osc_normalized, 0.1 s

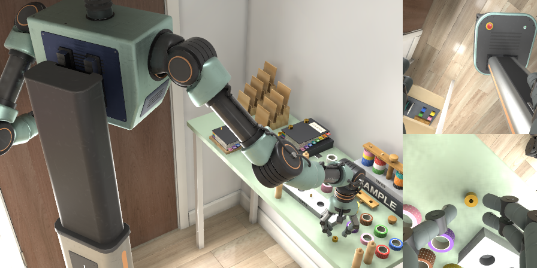R 315 -604 41, 0 0 -100, -20 98 0, 28, tips 0 -23 145, 12 22 146, -12 22 146. L 139 242 139, -1 1 -100, -2 -100 -1, 126, tips 0 75 145, 12 -74 147, -12 -74 147. Base. Camera -837 -768 1206, 71 40 -58, 48 -88 -2

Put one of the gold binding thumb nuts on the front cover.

[0.001, -0.003, -0.046, 0.012, 0.010, 0.000, 0.55, 0.000, 0.000, 0.000, 0.000, 0.000, 0.000, 0.000, 0.000, 0.000, 0.000, 0.000, 0.000, 0.000, 0.000, 0.000, -1.00, 0.000, 0.000, 0.000, 0.000, 0.000, 0.000, 0.000, 0.000, 0.000, 0.000, 0.000, 0.000]
